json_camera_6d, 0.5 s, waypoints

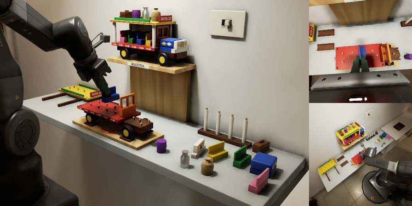R -160 -41 1024, 32 70 64, 76 21 -62, 5. Base. Camera 1222, 1 -95 -32
{"arm": {"position": [-0.160, -0.041, 1.024], "rotation": [0.571, -0.679, 0.463, 0.756, 0.215, -0.618], "gripper": 0.005}, "base": [0.000, 0.000, 0.000]}

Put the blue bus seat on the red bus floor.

{"arm": {"position": [-0.160, -0.025, 1.031], "rotation": [0.582, -0.671, 0.459, 0.745, 0.213, -0.632], "gripper": 0.000}, "base": [0.000, 0.000, 0.000]}
